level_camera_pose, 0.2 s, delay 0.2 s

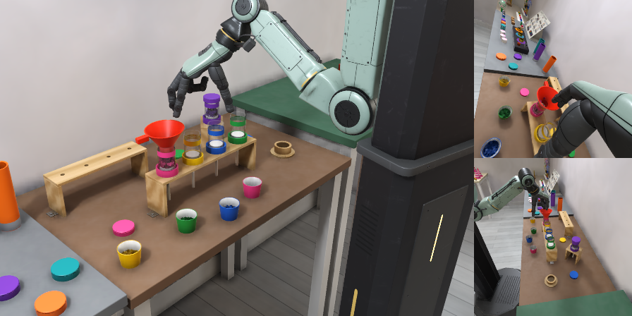R -76 457 1134, 5 100 1, -100 5 -7, 113, tips 20 -10 148, 31 123 150, 9 122 150, -13 49 80. Camera 733, 1 47 89, 100 -2 0
R481614533505600501400505493113t500500500i500500500m500500500r500500500

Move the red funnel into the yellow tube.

R461617527505600505400505509113t500500501
